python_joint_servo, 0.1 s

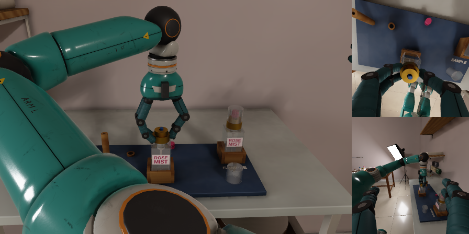R joints 79 38 13 106 117 -86 66, 456 -84 322, -14 99 -7, 99 14 2, 126, tips 0 -75 146, 12 74 147, -12 74 147. L joints 117 86 -67 103 -76 100 -24, 507 300 127, 0 1 -100, 34 -94 -1, 30, tips 0 24 145, 12 -23 146, -12 -23 146. Torso joints 332. Base. Camera -45 196 430, 90 12 -42, 14 -99 2
right.servo_j([1.382, 0.666, 0.226, 1.853, 2.046, -1.493, 1.150])
right.gripper.move(0.126)
right.move_thumb(0.000, -0.075, 0.146)
right.move_index(0.012, 0.074, 0.147)
right.move_middle(-0.012, 0.074, 0.147)
left.servo_j([2.040, 1.495, -1.168, 1.791, -1.322, 1.750, -0.419])
left.gripper.move(0.030)
left.move_thumb(0.000, 0.024, 0.145)
left.move_index(0.012, -0.023, 0.146)
left.move_middle(-0.012, -0.023, 0.146)
torso.move(0.332)
base.move(0.000, 0.000, 0.000)

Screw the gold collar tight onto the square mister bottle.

right.servo_j([1.382, 0.666, 0.225, 1.851, 2.046, -1.494, 1.149])
left.servo_j([2.007, 1.492, -1.131, 1.790, -1.327, 1.754, -0.803])
left.gripper.move(0.015)
left.move_thumb(0.000, 0.008, 0.139)
left.move_index(0.012, -0.011, 0.142)
left.move_middle(-0.012, -0.010, 0.142)
